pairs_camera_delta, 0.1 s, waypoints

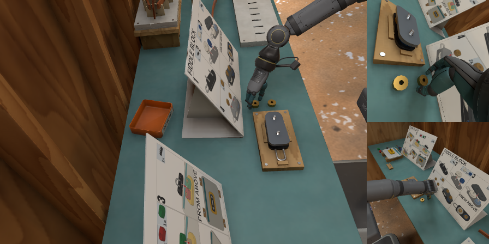R 236 -65 949, 12 64 75, -72 58 -38, 24, tips 13 14 104, 13 64 105, 5 37 62. Base. Camera 724, -12 -64 -76

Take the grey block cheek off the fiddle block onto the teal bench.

position x=-2 y=-12 z=-15 grip=+9 thumb thumb_x=+0 thumb_y=-8 thumb_z=+0 index index_x=+0 index_y=+8 index_z=+0 middle middle_x=+0 middle_y=+0 middle_z=+0 | base forward=+0 left=-1 turn_left=+0.0
